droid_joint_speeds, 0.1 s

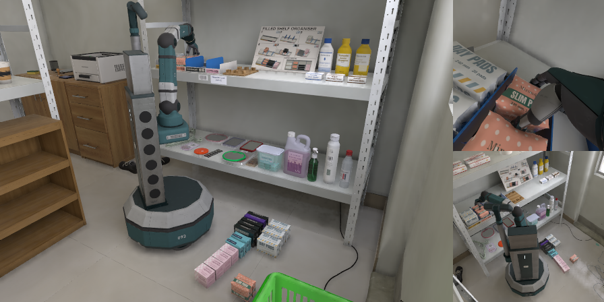R joints -55 1 87 53 26, 338 448 1001, -16 23 -96, 82 57 0, 85, tips 15 -3 124, 21 97 126, 4 97 126. Torso joints 322. Base. Camera -310 -1660 1253, 36 84 -40, 92 -40 -1

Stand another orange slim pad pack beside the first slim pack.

[0.01, 0.02, -0.14, 0.12, -0.01, 0.08, 0.000, 0.000, 0.000, 0.000, 0.000, 0.000, 0.000, 0.000, 0.000, 0.000, 0.000, 0.000, 0.00]
